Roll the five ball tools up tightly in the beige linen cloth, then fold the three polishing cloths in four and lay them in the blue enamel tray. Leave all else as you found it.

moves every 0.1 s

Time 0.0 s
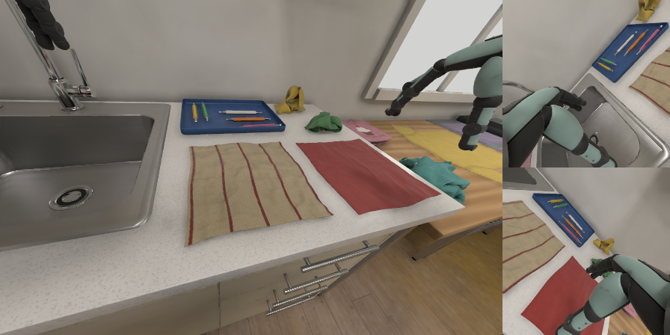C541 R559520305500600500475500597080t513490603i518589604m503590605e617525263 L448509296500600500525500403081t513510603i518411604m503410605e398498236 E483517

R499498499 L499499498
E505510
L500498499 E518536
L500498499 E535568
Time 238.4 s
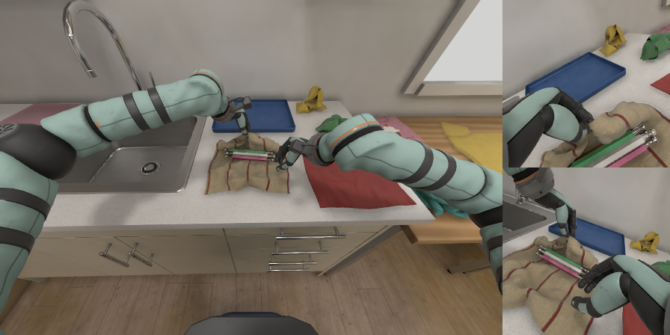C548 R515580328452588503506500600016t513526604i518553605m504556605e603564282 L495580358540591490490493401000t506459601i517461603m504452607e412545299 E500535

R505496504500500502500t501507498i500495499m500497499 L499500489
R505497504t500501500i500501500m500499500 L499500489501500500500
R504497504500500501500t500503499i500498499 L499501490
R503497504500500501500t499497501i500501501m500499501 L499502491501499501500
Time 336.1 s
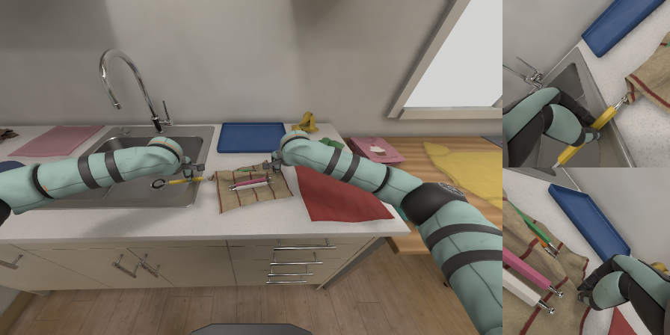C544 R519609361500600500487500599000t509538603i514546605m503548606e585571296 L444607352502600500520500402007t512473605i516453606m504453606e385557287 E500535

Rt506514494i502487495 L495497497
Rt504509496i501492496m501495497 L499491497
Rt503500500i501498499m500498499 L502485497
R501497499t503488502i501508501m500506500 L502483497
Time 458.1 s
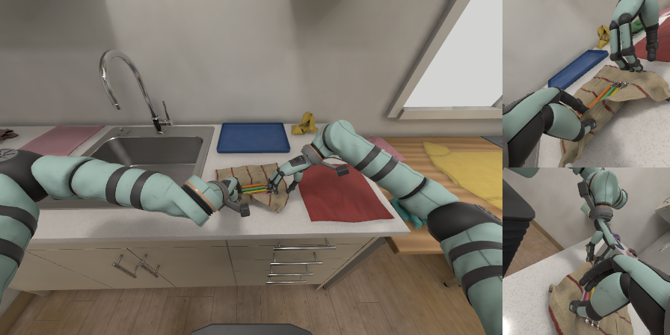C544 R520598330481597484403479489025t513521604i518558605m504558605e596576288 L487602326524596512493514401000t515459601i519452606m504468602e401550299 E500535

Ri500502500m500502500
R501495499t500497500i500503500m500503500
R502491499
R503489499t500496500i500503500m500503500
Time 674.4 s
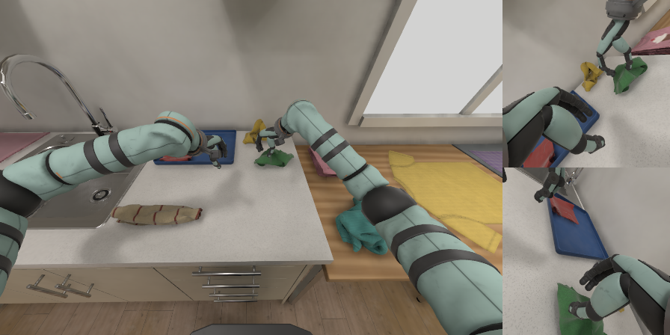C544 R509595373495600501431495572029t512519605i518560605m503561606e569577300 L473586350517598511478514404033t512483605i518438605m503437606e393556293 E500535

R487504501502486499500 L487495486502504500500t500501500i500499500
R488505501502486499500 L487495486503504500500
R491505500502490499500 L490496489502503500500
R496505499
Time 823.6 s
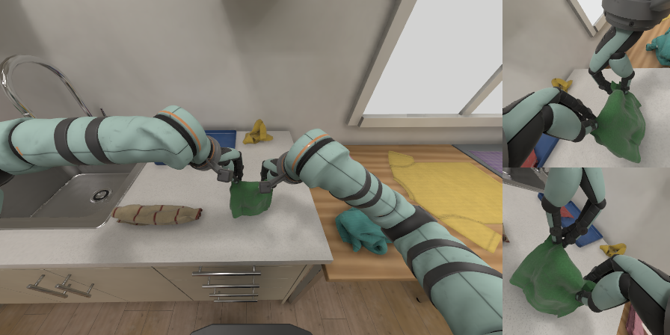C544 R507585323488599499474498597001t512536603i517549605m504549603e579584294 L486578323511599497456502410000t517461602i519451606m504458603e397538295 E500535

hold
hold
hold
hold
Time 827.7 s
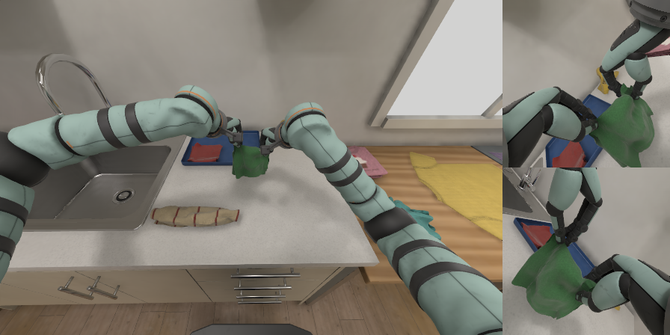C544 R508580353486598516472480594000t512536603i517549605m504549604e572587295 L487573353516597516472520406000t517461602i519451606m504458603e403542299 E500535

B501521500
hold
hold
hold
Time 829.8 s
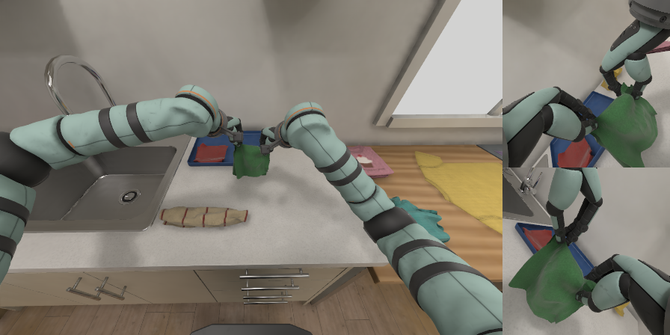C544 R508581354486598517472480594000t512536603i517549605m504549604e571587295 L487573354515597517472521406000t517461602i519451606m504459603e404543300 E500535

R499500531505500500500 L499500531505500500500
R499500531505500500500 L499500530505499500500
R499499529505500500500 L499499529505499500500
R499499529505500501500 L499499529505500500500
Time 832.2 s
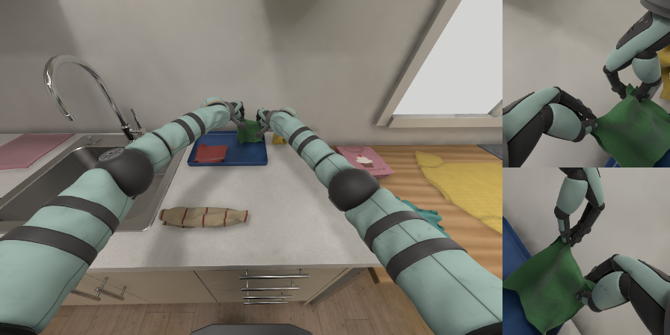C544 R507590413486585551471447580000t512536603i517549605m504550604e548568304 L486582413515584551473553420000t517461602i519451606m504459603e437557307 E500535

R500504491 L500504491499500500500
R500504491499500500500 L500504492e496500500
R500504490 L500505490499500500500
R500505489499500500500 L500507488498500500500
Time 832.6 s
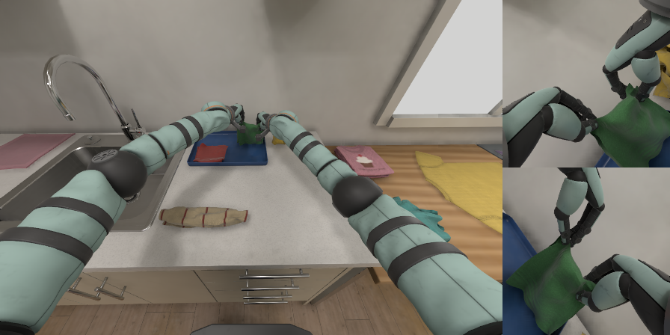C544 R507593410486585550472448581000t512536603i517549605m504550604e552573302 L487585410515585550473552419000t517461602i519451606m504459603e433558307 E500535

R500506488498500501500 L500507487
R500506488 L500507486499500500500
R500506488499500500500 L499507487498500500500
R500506489498500500500 L500508488
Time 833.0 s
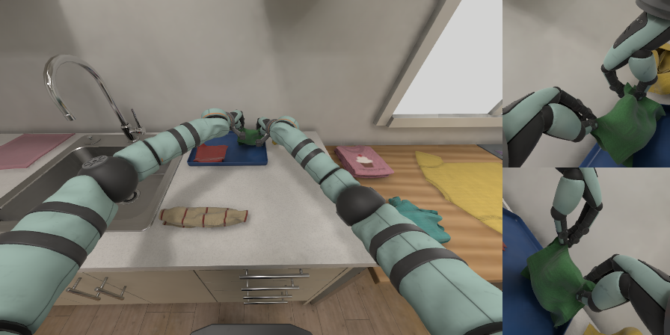C544 R507596406486586548472449582000t512536603i517549605m504550604e555579301 L486589406515586549473551418000t517461602i519451606m504459603e428561306 E500535

R501506489498500500500 L500508487499500500500
R500506489 L500508486498500500500
R500507490499500500500 L501509486
R500507490498500500500 L500509487498501500500
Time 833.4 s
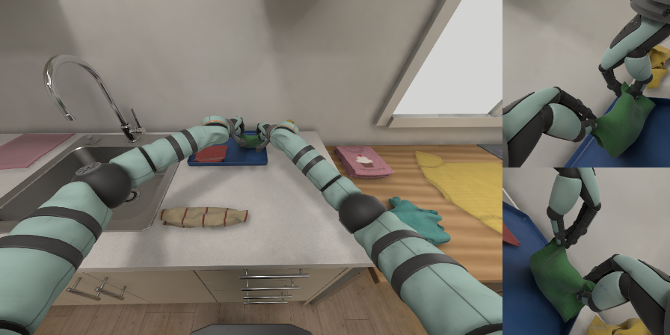C544 R507600402486587546472452583000t512536603i517549605m504550604e557583299 L486594400515587546473549417000t517461602i519451606m504459603e423564305 E500535

R500507490 L500509487
R500506490498500500500e504503498 L500508487499500500500
R500505492 L500508488498500499500
R501504493499499500500 L500507489498500500500
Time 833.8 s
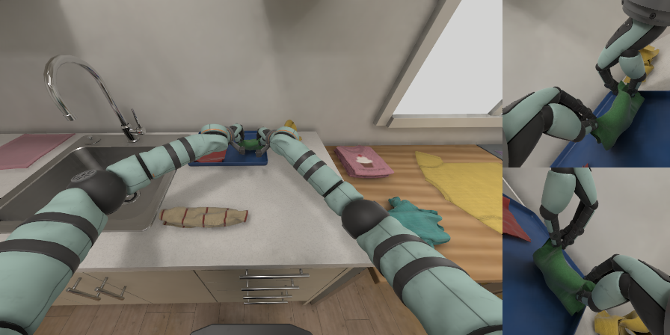C544 R507603398486589544472454584000t512536603i517549605m504550604e559586297 L486598395516588544473547416000t517461602i519451606m504459603e420568304 E500535

R500504493498499500500 L500507490
R500504493 L500506490499500500500
R500504494499500500500 L501507490498500500500
R500503494499500500500 L500507490498500500500
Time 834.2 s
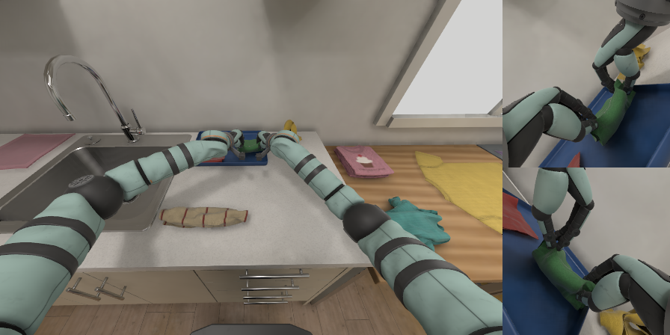C544 R507606396486590542472456585000t512536603i517549605m504550604e560588296 L486602391515589542473545415000t517461602i519451606m504459603e418570303 E500535

R500503494498500500500 L500506491498500500500
R500502494 L500505492
R500502494499500500500 L500505492499500500500
R500501495498500500500 L500504493498500500500
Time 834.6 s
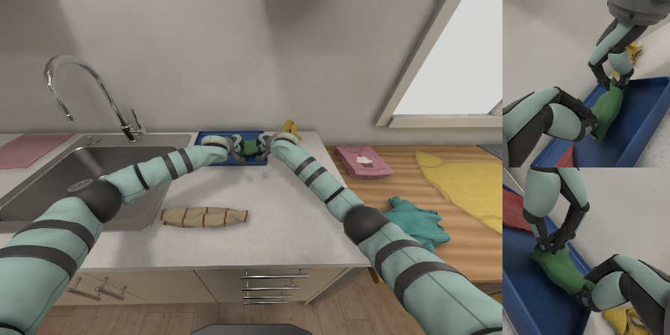C544 R507608394486591540472458586000t512536603i517549605m504550604e561590295 L486605388515590540473543414000t517461602i519451606m504459603e416572302 E500535

R500501495 L500504493
R500501495499500500500 L500504493499500500500
R501500496 L500502495499500500500
hold
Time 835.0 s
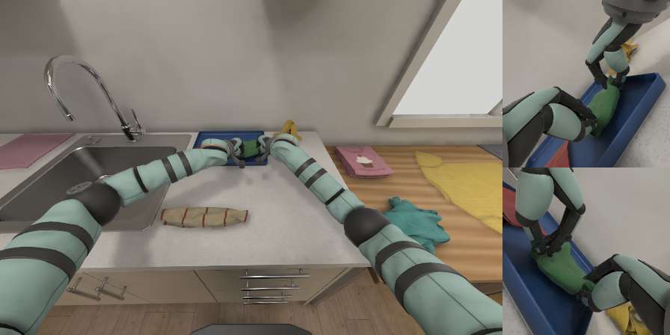C544 R507609392486591538472459587000t512536603i517549605m504550604e561590295 L486608386516591538473541413000t517461602i519451606m504459603e415573301 E500535

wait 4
R500498498 L500498498
hold
L500498498
R500498499
hold
Rt504523488i500482492m500493498 Lt500476486i497524488
R500498498499500500500t503519491i500485494m500495498 L500498498t499483491i498519491m500503498
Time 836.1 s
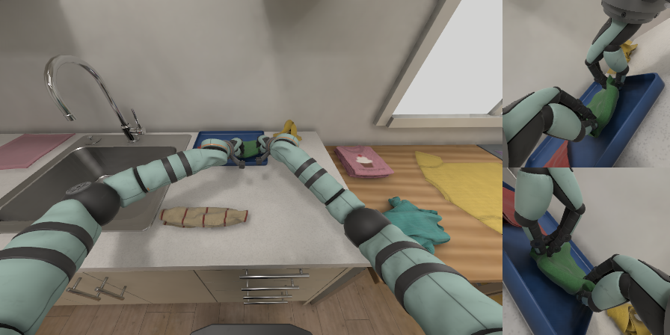C544 R507609392486591538472460587000t512536603i516549605m504549604e561590295 L486607385516591538473541413000t517461602i518451606m504459603e415573301 E500535

R500497497t503517492i500486494m500496498 L500497497499500500500t497497499i498509497m500497501
R500497496499500500500t502512495i500490496m500497499 Lt497509502i501501499m499492502
R501497496t501500500i501497499m500500501 L500497497499500500500t497510502i502502499
R501497497499500500500t501492501i501502500m500502501 Lt496513502i502498499m500490502
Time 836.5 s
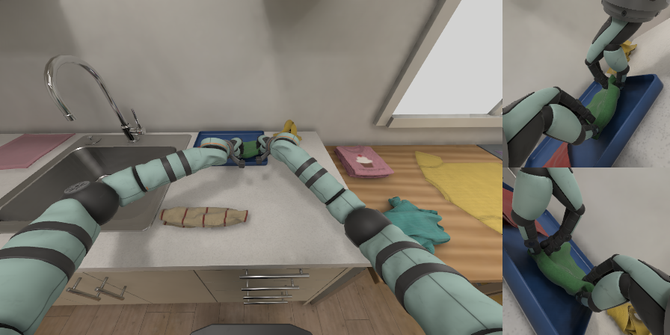C544 R507608391486592536472461588003t512534603i517549605m503550605e562590295 L486607385516592536473539412004t514469604i517452605m503452605e415573301 E500535

R500497497t501491501i501503500 L501497498499500500500t498507501i501498500m500496501
R500497497499500500500t500489501i500506500m500504500 L500497497t499505500i501495500m500496500
R500497497498500500500t500495500i500503500m500502500 L500498497499500500500t500502500i500497500
R500497496t500496500i500504500m500504500 L500498497499500500500t500503500i500495500m500496500e502494502
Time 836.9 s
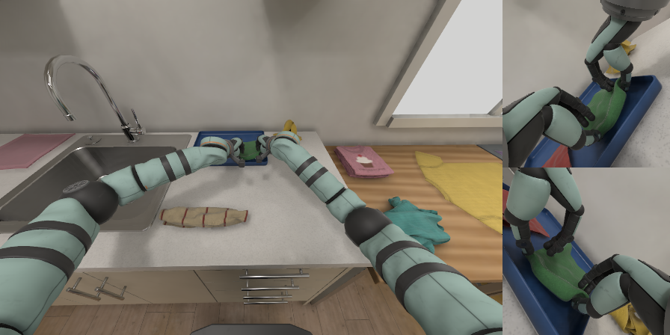C544 R507608390486593534472463588016t513525604i518553605m503553605e562590295 L486607384516592535473538411015t513475604i518447605m503447605e415572301 E500535

R500497496499500500500t500498500 L500497497499500500500t500502500i500497500m500498500e502494502
R500497497t500497500i500504500m500504500 L500496497499500500500t500504500i500496500m500496500e502497502
R500497497499500500500 L500497498499500500500e502499502
hold
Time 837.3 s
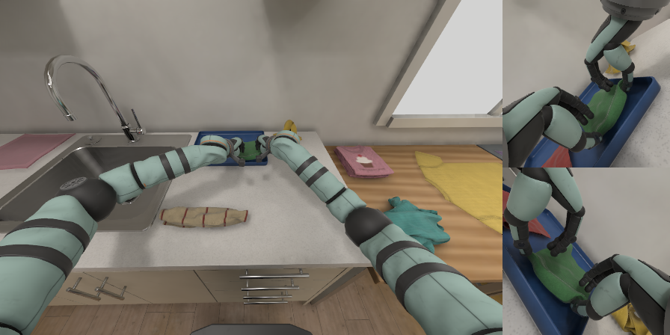C544 R507608390486593533472464589022t513522604i518557605m503557605e562590295 L486606384516593534473537411022t512478604i518443605m503443605e414570302 E500535

hold
hold
hold
R501497494 L500496496
R501496490 L499493494
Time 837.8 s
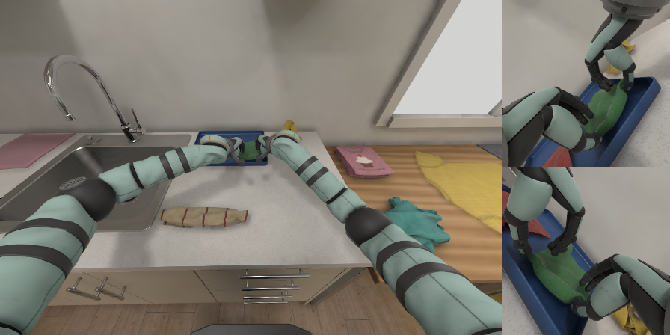C544 R507607389486593533472464589023t513522604i518558605m503558605e562590295 L486606383516593533473537411024t512479604i518443605m503442605e414570302 E500535

R500495488 L499491493
R500495488 L499491493
R501494489 L496490490
R501492489 L493488486
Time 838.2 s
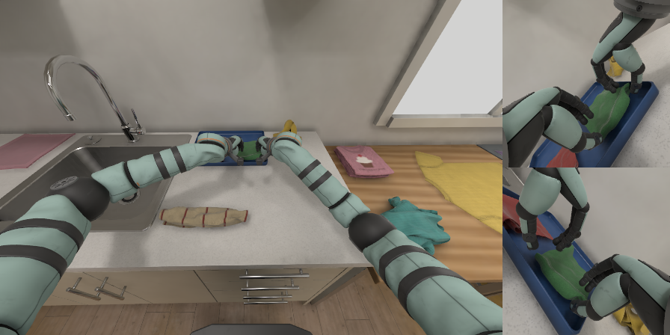C544 R507606385486593533472464589023t513522604i518558605m503558605e565593293 L485603381516593534473537411024t512479604i518443605m503442605e411569301 E500535

R501491489 L491488485
R501490488t500499500 L490487485i500499500
R504487488 L488485484
R508483489i500501500m500501500 L486484484t500501500m500499500
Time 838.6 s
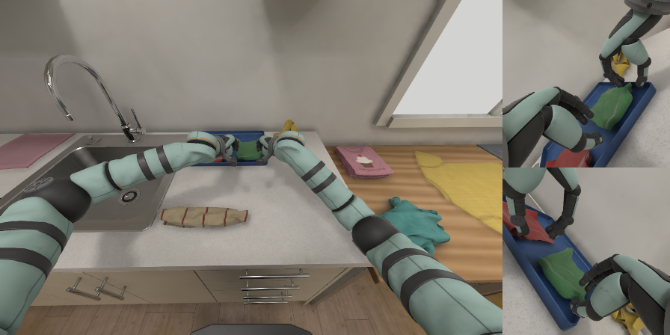C544 R508601379486593533472464589024t513521604i518558605m503558605e567594292 L480597374516593534473537411024t512479604i518442605m503442605e404567298 E500535

R509480489 L486484484
R509480488t500499500m500501500 L486483484t500501500i500499500m500499500
R510481488 L485483483
R510481489t500498500i500501500m500501500 L485484483t500501500m500499500
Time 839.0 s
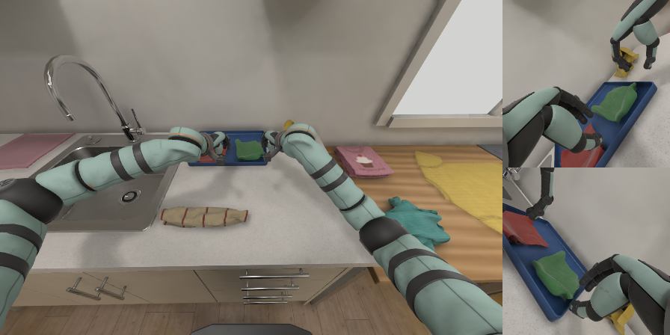C544 R512593375486593533472464589026t512520604i518559605m503559605e571594291 L473590367516593534473537411026t512480604i518441605m503441605e395563294 E500535

R509481489 L485484484
R509482489 L486484485
R506489493 L492490490
R502496497 L498496496
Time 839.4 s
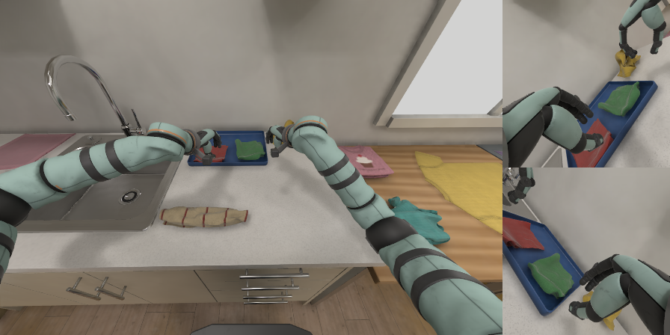C544 R515587371486593533472464589028t512519604i518559605m503560605e574593292 L468584362516593534473537411027t512480604i518441605m503440605e389559290 E500535

hold
hold
hold
R513495501501505501500 L500498499
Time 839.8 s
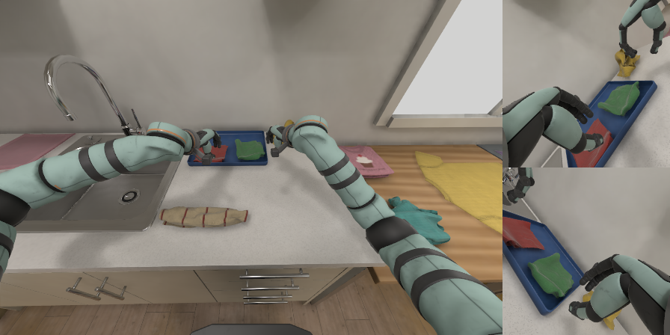C544 R515587371486593533472464589028t512519604i518559605m503560605e574592291 L468585361516593533473537411027t512480604i518441605m503440605e389558290 E500535

R526493504503509502500i500501500m500501500
R530493506503511501500
R530493506503511501500t500499500
R530493506503511501500
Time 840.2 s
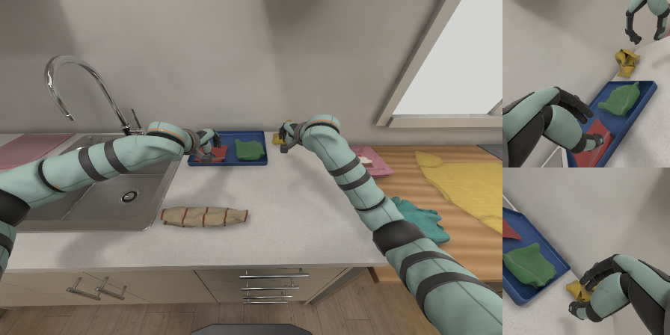C544 R528584374489592539486460591029t512519604i518560605m503560605e578593289 L468584362516593533473537411027t512480604i518441605m503440605e389558290 E500535

R529495507503510501500
R526499510503506500500e512497497
R524505513502502499500
R523508515502500498500
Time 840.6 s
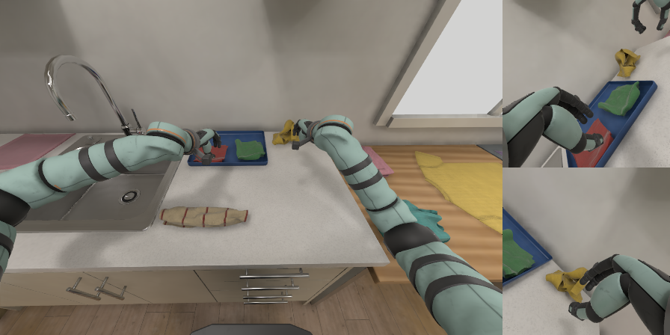C544 R540585379493590543495457590029t512518604i518560605m503560605e583593288 L468584362516593533473537411027t512480604i518441605m503440605e389558290 E500535

R523509515502500498500
R523509515502500499500
R523508515502500499500
R523508515502501498500
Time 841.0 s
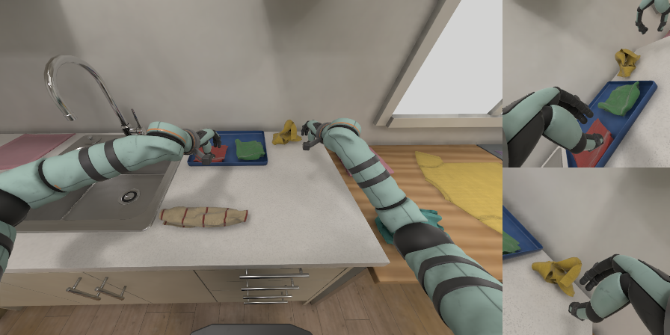C544 R550589386495589545494455589030t512518604i518560605m503560605e587591286 L468584362516593533473537411027t512480604i518441605m503440605e389558290 E500535

R521507514502501498500
R512504508
hold
hold
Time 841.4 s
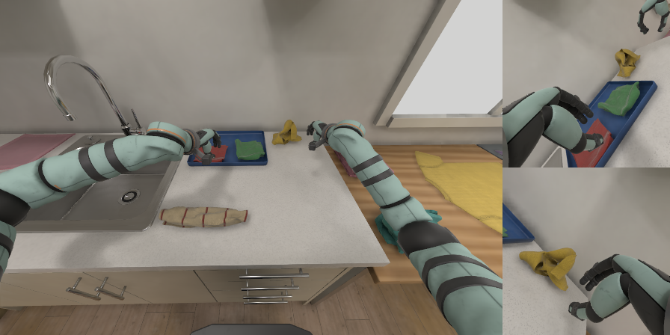C544 R556592390497588546494453588030t512518604i518560605m503560605e588590286 L467584362516593533473537411027t512480604i518441605m503440605e389558290 E500535

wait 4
R499498499
hold
hold
hold
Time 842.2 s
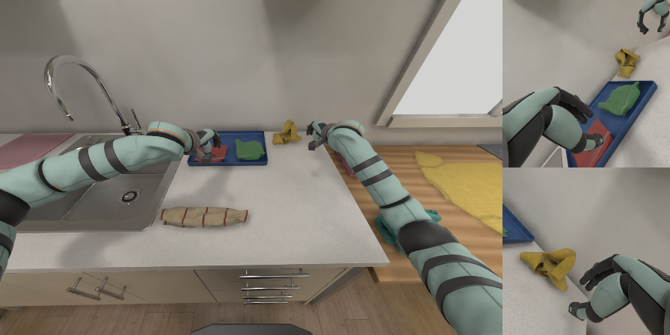C544 R556592390497588547494453588030t512518604i518560605m503560605e588590286 L468584362516593533473537411027t512480604i518441605m503440605e389558290 E500535

R498499500501497496500
R497500501502494493500
R497500502502494492500
R496499502502494492500
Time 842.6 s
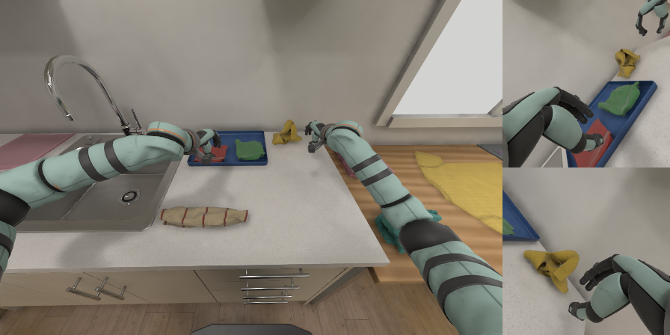C544 R555593391501588548484453587030t512518604i518560605m503560605e589589287 L468584362516593533473537411027t512480604i518441605m503440605e389558290 E500535

R496499501502494491500
R496500501502494491500
R496500502501494492500
R496499502501494492500
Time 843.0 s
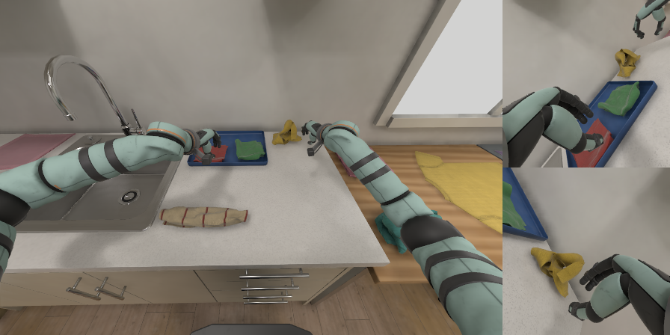C544 R553593393508586551470454583030t512518604i518560605m503560605e589587288 L468584362516593533473537411027t512480604i518441605m503440605e389558290 E500535

R497499502502494492500
R497500501502494492500
R496500501502494492500
R496500501502494492500
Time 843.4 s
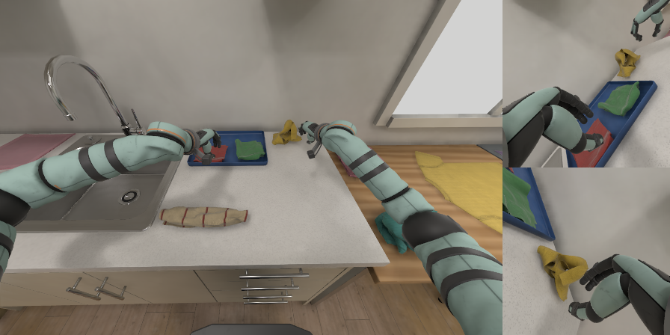C544 R552594394514583554456456579030t512518604i518560605m503560605e589585289 L468584362516593533473537411027t512480604i518441605m503440605e389558290 E500535

R496500502502494491500
R496500502502494491500
R497500501502495492500
R497500501501495492500
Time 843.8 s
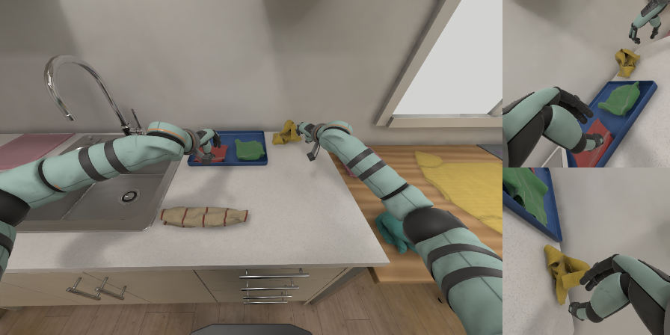C544 R550594396520580557445460574030t512518604i518560605m503560605e589583290 L468584362516593533473537411027t512480604i518441605m503440605e389558290 E500535

R496499501501494492500
R496499501502494492500
R497500502502494491500
R497500502502494491500
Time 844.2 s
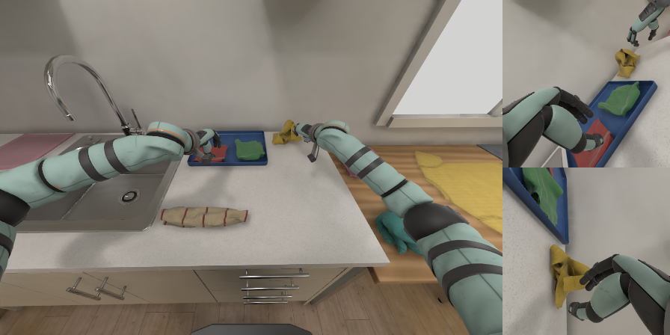C544 R549595397525575561433468567030t512518604i518560605m503560605e589580292 L468584362516593533473537411027t512480604i518441605m503440605e389558290 E500535

R496500501502494492500
R496500501501494492500
R496500501501494492500
R497500501502494492500
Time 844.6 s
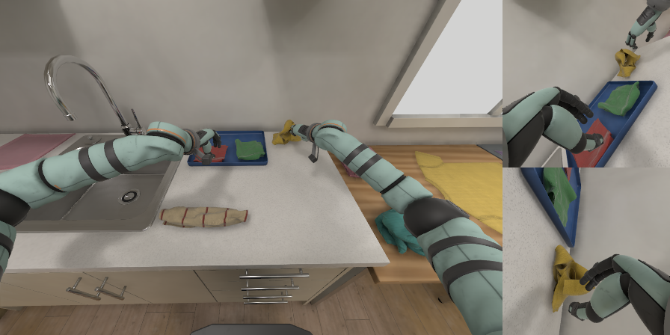C544 R547595399529570565423476559030t512518604i518560605m503560605e588578293 L468584362516593533473537411027t512480604i518441605m503440605e389558290 E500535

R497500501502494492500
R496499501502494492500
R496500501502494491500
R497500502502494491500
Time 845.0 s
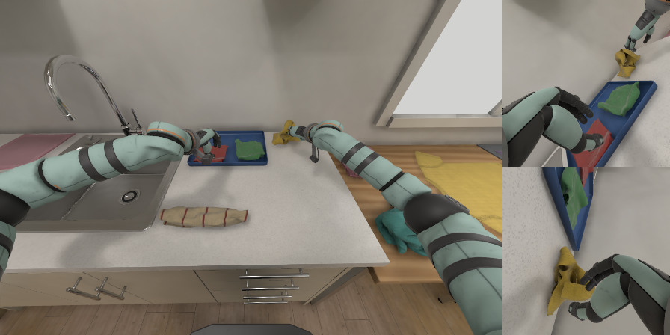C544 R546596400531564570415485551030t512518604i518560605m503560605e587576294 L468584362516593533473537411027t512480604i518441605m503440605e389558290 E500535

R497500501501494492500
R496500501501494492500
R497500501502494492500
R497500501502494492500
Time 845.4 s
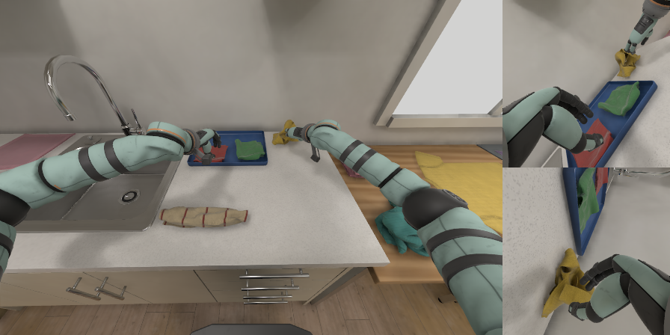C544 R545597401533558575410495543030t512518604i518560605m503560605e586573295 L468584362516593533473537411027t512480604i518441605m503440605e389558290 E500535

R497500501502494492500
R496500501501494491500
R497500501501495491500
R497500501502495492500
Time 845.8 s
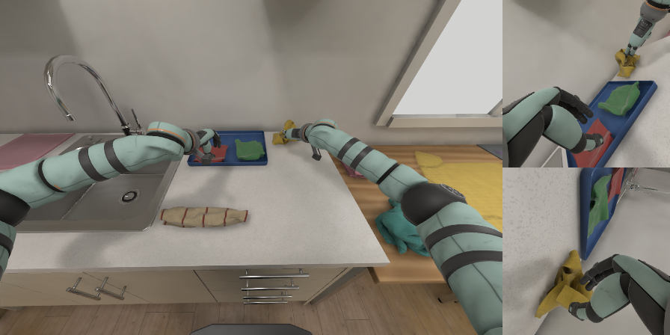C544 R543597403533553578407506536030t512518604i518560605m503560605e585571297 L468584362516593533473537411027t512480604i518441605m503440605e389558290 E500535

R496500501502494492500
R497500501502494492500
R497500501502494492500
R497500501501494492500
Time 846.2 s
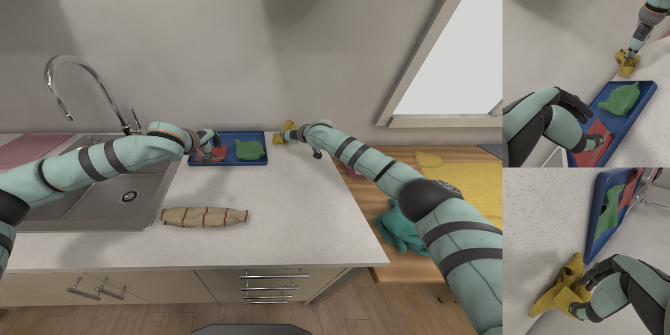C544 R542598404532545583405518526030t512518604i518560605m503560605e583570298 L468584361516593533473537411027t512480604i518441605m503440605e389558290 E500535

R499499500501497495500
hold
R500498498500500500500
R500498498
R500499499
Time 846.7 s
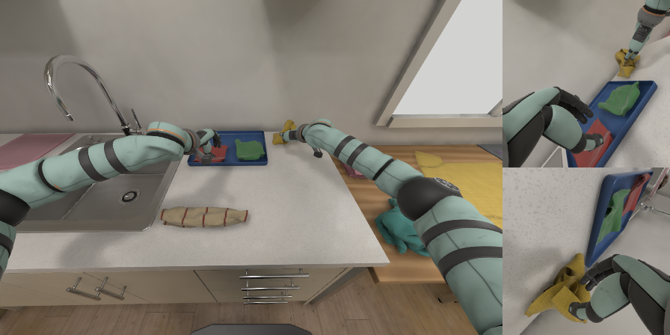C544 R541598405531544584405522524030t512518604i518560605m503560605e583569298 L468584361516593533473537411027t512480604i518441605m503440605e389558290 E500535

R501500502
R503501505
R503503507
R503503507
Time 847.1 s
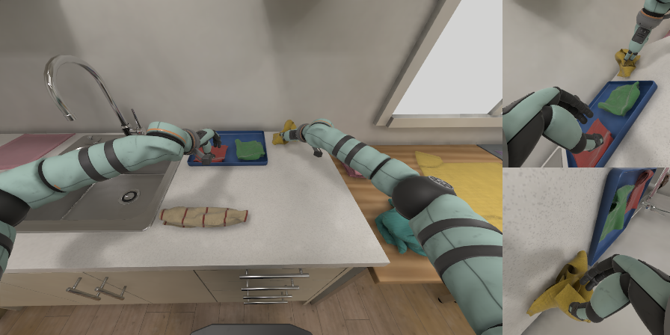C544 R542599407531544584405522524030t512518604i518560605m503560605e580569299 L468584362516593533473537411027t512480604i518441605m503440605e389558290 E500535

R503503507
R503503507
R503502507
R502502506
